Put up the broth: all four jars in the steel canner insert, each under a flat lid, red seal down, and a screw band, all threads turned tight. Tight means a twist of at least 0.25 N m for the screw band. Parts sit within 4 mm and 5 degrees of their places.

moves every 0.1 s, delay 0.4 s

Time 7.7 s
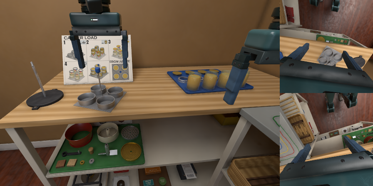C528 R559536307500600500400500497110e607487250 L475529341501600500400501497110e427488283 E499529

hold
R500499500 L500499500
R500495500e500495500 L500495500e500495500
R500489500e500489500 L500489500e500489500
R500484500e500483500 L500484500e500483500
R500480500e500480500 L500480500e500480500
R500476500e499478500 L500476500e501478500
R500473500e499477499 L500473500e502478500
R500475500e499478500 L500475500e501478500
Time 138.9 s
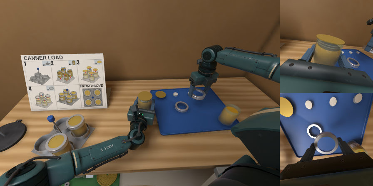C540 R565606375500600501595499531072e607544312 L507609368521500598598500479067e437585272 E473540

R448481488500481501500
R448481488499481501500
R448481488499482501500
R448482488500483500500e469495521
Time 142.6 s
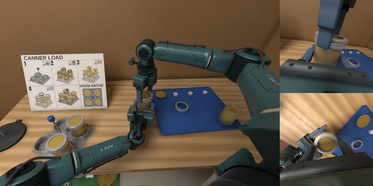C540 R504598360500600500569500573072e575546334 L507609368521501598598500479067e437585272 E473540

R500502500501556500500
R500502500501556500500
R500501500501557500500e500500500
R500501500501557500500
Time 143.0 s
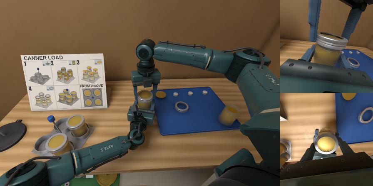C540 R504598360500600500600500500072e575546334 L507609368522500598598500478067e437585272 E473540

R500501500501557500500
R500502500501556500500e500501500
R500502500501556500500
R500501500501557499500
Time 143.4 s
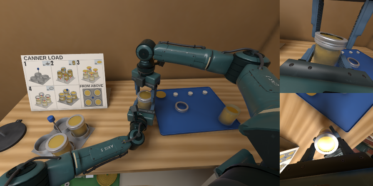C540 R504598360500600500568500427072e575547334 L507609368522500598598501478067e437585272 E473540

R500501500502557499500
R500502500502556499500e500500500
R500502500501556499500
R500501500501557499500
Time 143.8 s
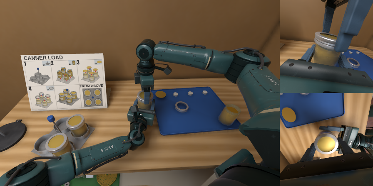C540 R504598360500600499493499400072e575547334 L507609368522499598598500478067e437585272 E473540

R500501500501557499500e500500500
R500501500501556499500
R501501500501556499500
R500501500501556498500
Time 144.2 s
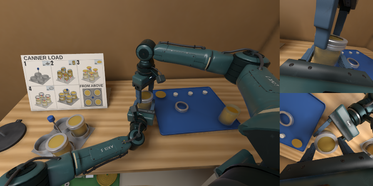C540 R504598360500600499422499437072e575548334 L507609368522500598598499478067e437585272 E473540

R500501500500556498500e497501501
R500501500500556498500
R500501500500556499500
R500501499500556499500e500500500
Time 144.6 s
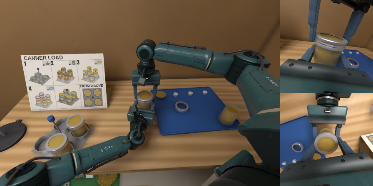C540 R504598360499600500401499515072e575548334 L507609368522500598598499478067e437585272 E473540

R500501500499556499500
R500500500499552499500
R500500500499533499500
hold
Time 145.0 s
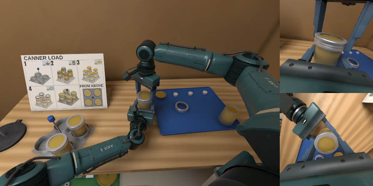C540 R504599360499600501443499582072e575549334 L507609368522501598598499479067e437585272 E473540

R500500499499502500500
hold
hold
R499501500499500500510
